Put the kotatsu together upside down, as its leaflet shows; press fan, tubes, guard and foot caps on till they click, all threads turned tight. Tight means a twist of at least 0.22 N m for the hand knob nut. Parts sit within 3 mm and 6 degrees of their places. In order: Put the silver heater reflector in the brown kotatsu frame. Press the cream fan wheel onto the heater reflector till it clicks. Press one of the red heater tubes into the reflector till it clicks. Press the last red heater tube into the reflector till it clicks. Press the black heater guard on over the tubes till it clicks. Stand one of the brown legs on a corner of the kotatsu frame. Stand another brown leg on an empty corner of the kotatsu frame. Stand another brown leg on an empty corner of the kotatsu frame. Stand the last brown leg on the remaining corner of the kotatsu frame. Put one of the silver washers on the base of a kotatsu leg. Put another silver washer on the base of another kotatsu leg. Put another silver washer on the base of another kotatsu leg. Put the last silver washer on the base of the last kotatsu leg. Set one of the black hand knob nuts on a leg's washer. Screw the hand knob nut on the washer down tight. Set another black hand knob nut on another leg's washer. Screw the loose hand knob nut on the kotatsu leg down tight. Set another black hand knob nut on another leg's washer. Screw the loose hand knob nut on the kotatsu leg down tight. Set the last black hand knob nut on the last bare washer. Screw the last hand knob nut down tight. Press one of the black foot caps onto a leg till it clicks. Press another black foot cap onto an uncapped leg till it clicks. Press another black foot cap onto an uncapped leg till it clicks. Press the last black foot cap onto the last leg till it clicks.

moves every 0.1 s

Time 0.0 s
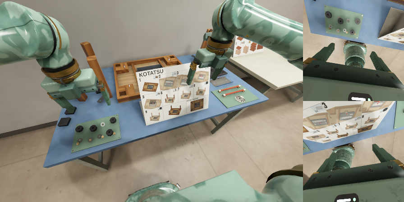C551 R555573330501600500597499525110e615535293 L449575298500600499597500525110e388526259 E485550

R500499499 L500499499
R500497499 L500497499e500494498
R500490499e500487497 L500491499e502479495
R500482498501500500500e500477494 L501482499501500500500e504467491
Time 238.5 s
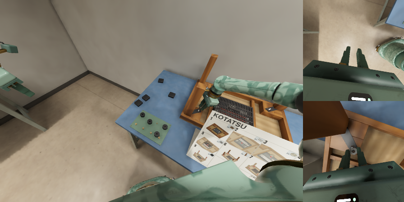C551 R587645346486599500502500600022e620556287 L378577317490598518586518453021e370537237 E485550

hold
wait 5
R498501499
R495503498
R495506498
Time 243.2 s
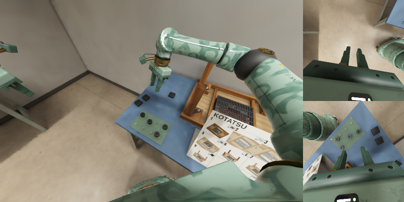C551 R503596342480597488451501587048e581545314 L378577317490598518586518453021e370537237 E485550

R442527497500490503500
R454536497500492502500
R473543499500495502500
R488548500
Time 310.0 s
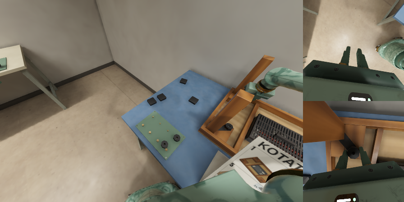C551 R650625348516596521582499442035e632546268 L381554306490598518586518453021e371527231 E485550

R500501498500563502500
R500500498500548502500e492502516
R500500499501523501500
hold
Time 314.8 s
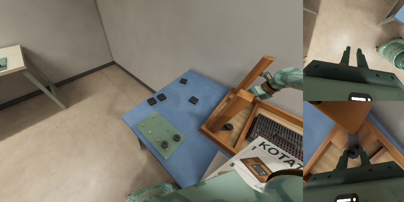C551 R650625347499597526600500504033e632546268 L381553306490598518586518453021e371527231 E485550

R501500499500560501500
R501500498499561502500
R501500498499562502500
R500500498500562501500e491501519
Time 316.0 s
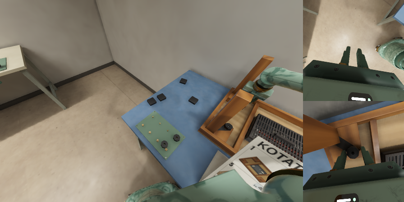C551 R650625347517597520576500435045e631546270 L381554307490598518586518453021e371527231 E485550

R499499501501438500500
R499499501501438500500
R500499500501439500500
R499499500501438499500
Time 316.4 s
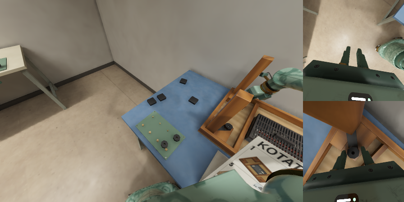C551 R650625347495597525599501516045e632546268 L381554307490598518586518453021e371527231 E485550

R499499500501438499500
R498499500501437499500
R498500499501439500500
R499501499501459500500
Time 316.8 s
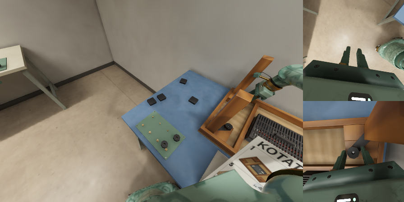C551 R649625347477596513552501585045e625552279 L381554307490598518586518453021e371527231 E485550

R499500499501486500484
R501499500500519499500e514488484
R503499499499546499500
R503500499499561500500
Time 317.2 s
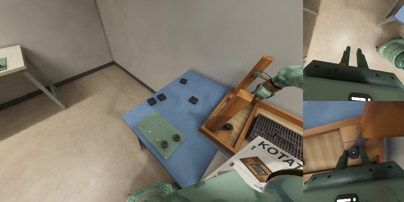C551 R649625348484597521579500562035e628550276 L381553306490598518586518453021e371527231 E485550

R502500499499563501500
R502500499499562501500
R502500498499561502490
R501500498499562502500
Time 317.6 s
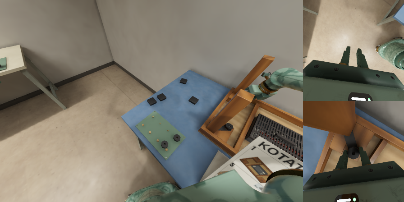C551 R650625348506597525598499479034e633546267 L381553306490598518586518453021e371527231 E485550

R501500498499562502500
R501500498500563501500
R500500498500561501500
R500500498500543501500
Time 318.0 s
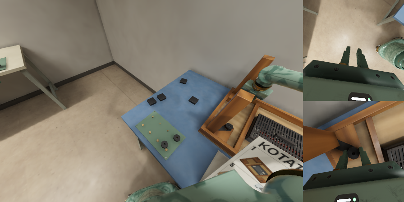C551 R650625347523597512548500412034e630547271 L381553306490598518586518453021e371527231 E485550

R499500499500518500511
R499500499501484500500
R499500499501456500500
R500499499501441500500
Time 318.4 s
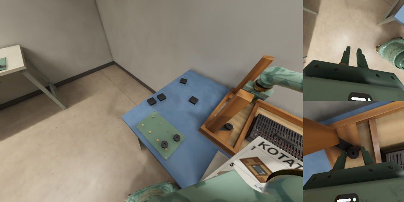C551 R650625347518597519573500431045e631546270 L381553306490598518586518453021e371527231 E485550

R499499500501438500500
R499499501501438500500
R500499500501439500500
R499499500501438500500
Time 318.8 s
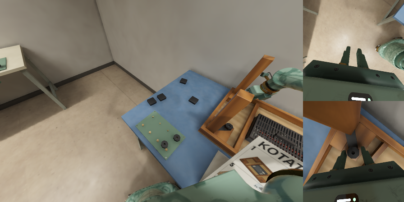C551 R650625347496597525599501511045e632546268 L381553306490598518586518453021e371527231 E485550

R499499500501437499500e490506519
R498499500501437499500
R499498500502438499500
R499501498501455500500
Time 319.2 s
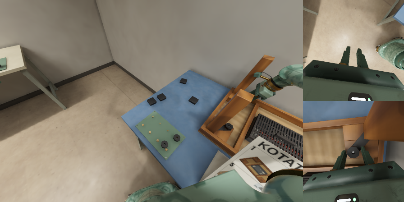C551 R649625347478596514555500584045e626551278 L381553306490598518586518453021e371527231 E485550

R499501499501480500484
R500500500500513499500
R502499500499542499500
R502500500499558500500
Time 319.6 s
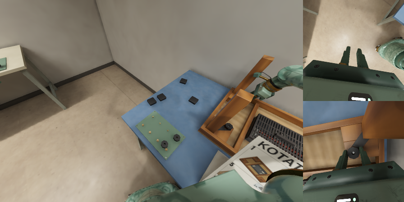C551 R649625348484597520576500565035e627550277 L381553306490598519586518453021e371527232 E485550

R502500499499563501500
R502500499499562501490
R501500499499560502500
R501500499499561502500
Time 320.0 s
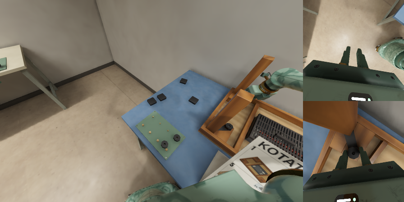C551 R650625348505597525598499483035e633546268 L381553306490598518586518453021e371527231 E485550

R501500498500562502500
R501500498500562502500
R500500498500562502500e491500519
R500500499500547501500
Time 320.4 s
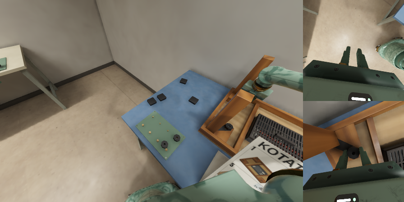C551 R650625347523597513550500413035e630546271 L381554306490598518586518453021e371527231 E485550

R500500499500523501500
hold
hold
R500500499501496501510
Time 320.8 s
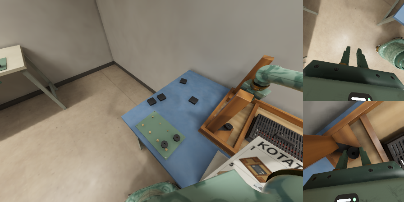C551 R650625347524597510541500409035e629546274 L381554307490598518586518453021e371527231 E485550

R500500499501475501500
R499500500501452500500
R499499500501440500500
R499499500501438500500
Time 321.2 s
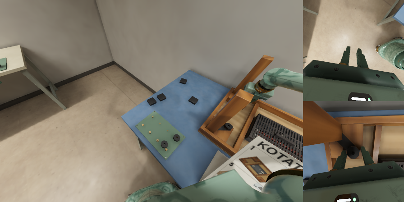C551 R650626347512597523588500453045e632546269 L381554307490598518586518453021e371527231 E485550

R499499500501438500500
R499499500501440500500
R499499500501439499500
R499499500501437499500
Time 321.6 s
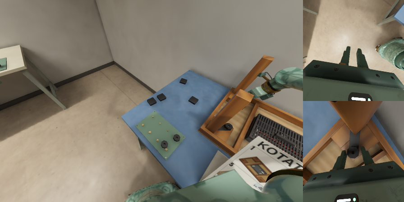C551 R650626347490597524593500538045e631547270 L381554307490598518586518453021e371527231 E485550

R498499500501437499500
R498500500501439500500
R499500499501459500500
R499500499501485500484
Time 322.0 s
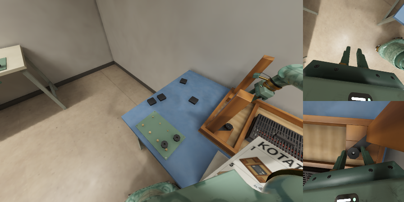C551 R649626347477596512548500588045e623553281 L381554306490598518586518453021e371527231 E485550

R501499499500519499500
R502500500499546500500
R502500500499561501500
R502500499499563501500
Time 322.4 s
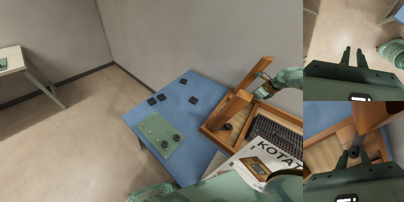C551 R650626348489596524590500543035e630549273 L381554307490598518586518453021e371527232 E485550

R502500499499563501500
R502500499499561501490
R501500499499561502500
R501500498499562502500
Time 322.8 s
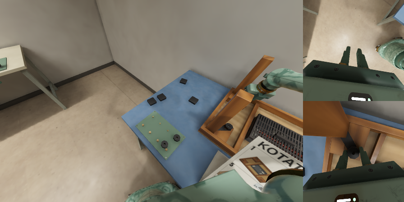C551 R650625348512596524591499458035e632546267 L381554307490598518586518453021e371527231 E485550

R501500498500563502500e495500514
R500500498500562502500
R500500499500543501500
R500500499500516501510
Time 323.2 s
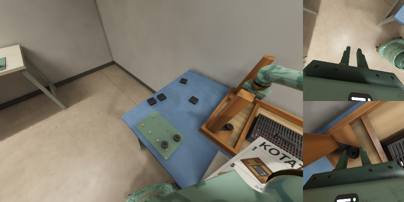C551 R650625347524597511541500409038e630546273 L381553306490598518586518453021e371527231 E485550

R500500499501484501500
R499500500501456501500
R499500500501441500500
R499499500501437500500
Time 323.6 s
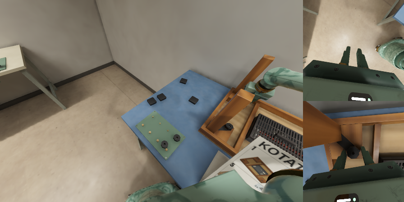C551 R650625347512597522586501449045e632545269 L381553306490598518586518453021e371527231 E485550

R499499500501438499500
R499499501501440499500
R499499500501439500500
R499499500501438500500
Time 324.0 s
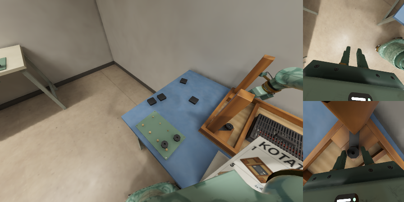C551 R650625347491597524594501534045e632546269 L381553306490598518586518453021e371527231 E485550

R499499500501437499500
R498500500501438499500
R498500499501455500500
R499500499501480500484
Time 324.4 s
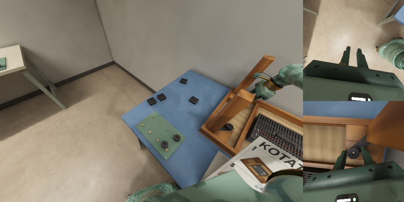C551 R649625347477596513550500586045e624553281 L381553306490598518586518453021e371527231 E485550

R501499499500513499500e509492490
R502500500499542499500
R502500500499558500500
R502500499499563501500
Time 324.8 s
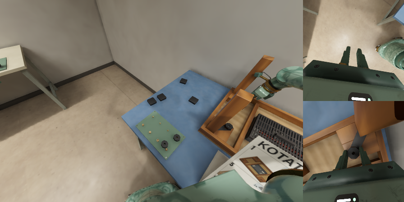C551 R650626348489597523588499547035e630549274 L381553306490598518586518453021e371527231 E485550

R502500499499563501490
R502500499500561502500
R501500499500560502500
R501500498500559502500
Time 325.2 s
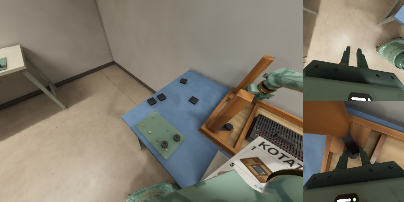C551 R650625347510597524593500462034e633546267 L381553306490598518586518453021e371527231 E485550

R501500499499561502500
R501500499500562502500e491501518
R500500499500549501500
R500499499501525500504
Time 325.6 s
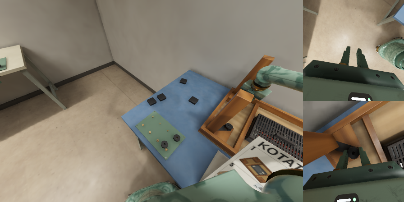C551 R650626347523597511542500409033e630546273 L381554306490598518586518453021e371527231 E485550

hold
R500499499500501500500
hold
hold
hold
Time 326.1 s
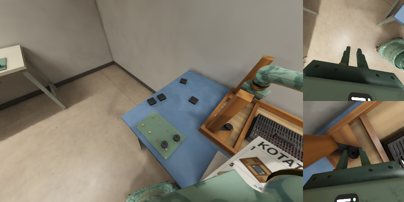C551 R650626347524597511540500408033e629546274 L381554306490598518586518453021e371527231 E485550

R500500499500478501512
R500500500501457500500
R499499500501447500500
R499499500501446500500
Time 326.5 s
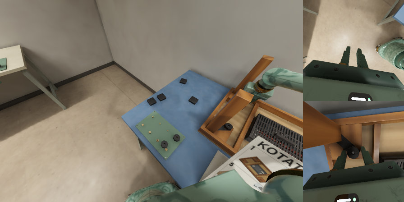C551 R650626348516597521579500438045e632546269 L381553307490598518586518453021e371527231 E485550

R499499500501446500500
R499499500501445500500
R499499500501445499500
R499499500501448499500
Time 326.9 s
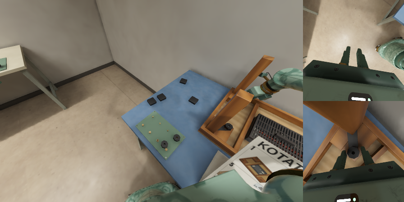C551 R650626347497597526599500511045e632546268 L381554306490598518586518453021e371527231 E485550

R499500500501467500500
R500500500500489500460
R500500499500516500460
R500499499499536500461
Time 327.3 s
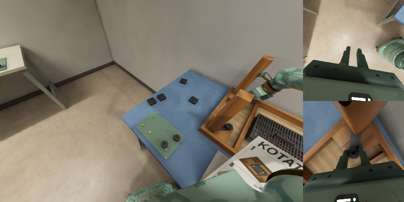C551 R649626347493596525597500524033e631547270 L381554306490598518586518453021e371527231 E485550

R501499499499546500500
R501500499499548500500
R501500499499548501500
R501500499499546501500
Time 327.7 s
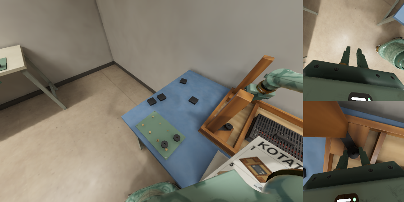C551 R650626348511596524591500458033e632546268 L381554306490598518586518453021e371527231 E485550

R501500499499542501500
R500500499499538501500
R500500499499535501500e494499512
R500500499499532501500
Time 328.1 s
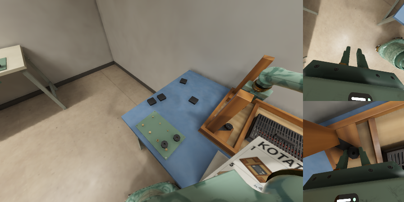C551 R650625347521596516558500418033e631546271 L381553306490598518586518453021e371527231 E485550

R500500499500522501500
hold
hold
hold
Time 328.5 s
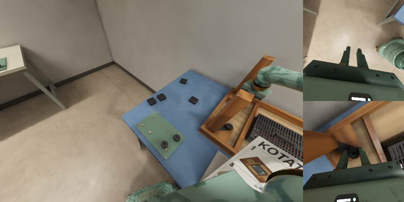C551 R650625347523597513548501412033e630546273 L381553306490598518586518453021e371527231 E485550

R500500499500502501513
hold
hold
R500499500500501500500
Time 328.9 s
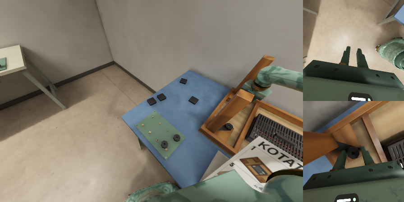C551 R650626347522597512546501411046e630546273 L381553306490598518586518453021e371527231 E485550

hold
hold
hold
R500490499500499500500 L503489499500501500500
R499480499501498500500 L508481498500504500503
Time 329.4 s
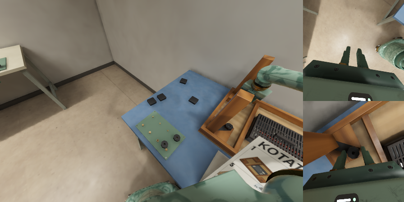C551 R650624347522597512546501411046e630546272 L381552306490598518586517452021e371526231 E485550

R496470500501497500500 L522492496500510499500
R491465500500496500500 L538513495500516498505
R476464502500493500500 L550528494500522498500
R462464503500489501500 L558532492500526497500
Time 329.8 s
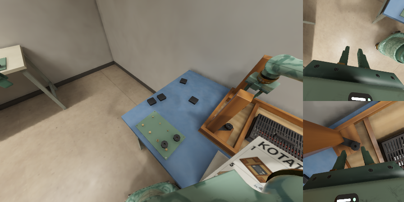C551 R645611348522596515552502414046e632543268 L395555305496598520574516435026e371528232 E485550

R452461504499486501500 L563534490500528497500
R446458504499484502500 L563534490499528496505
R443456505499483502500 L563534490499529496500
R442455505500483502500 L564534490498529497500
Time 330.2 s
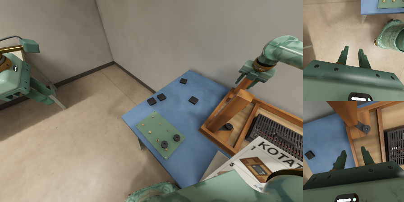C551 R624594350516597519569502427046e632541269 L421569301508598518544513411031e372535237 E485550

R442455504499484502500 L565535489498529497500
R442456504499484502500 L564535489498528497504
R442455505499483502500e486486524 L563534489498528497500
R442455504499483502500 L563534489498528497503
